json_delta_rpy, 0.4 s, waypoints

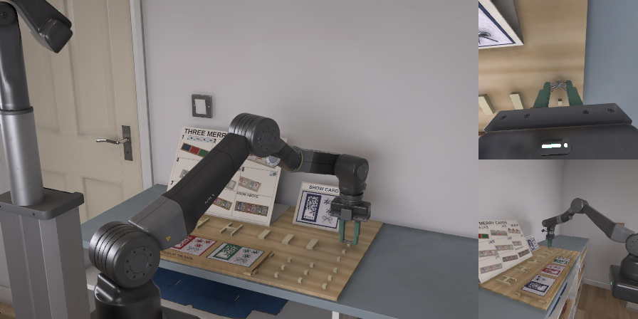R 710 -318 34, 0 0 -100, 1 -100 0, 31. Base. Camera -761 -711 756, 85 44 -30, 46 -89 -2

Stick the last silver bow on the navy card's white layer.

{"arm": {"position": {"x": -62.4, "y": 144.0, "z": 30.5}, "rotation": {"roll": -0.1, "pitch": -0.1, "yaw": 0.0}, "grip": 0.26}, "base": {"forward": 0.0, "left": 0.2, "turn_left": 0.0}}
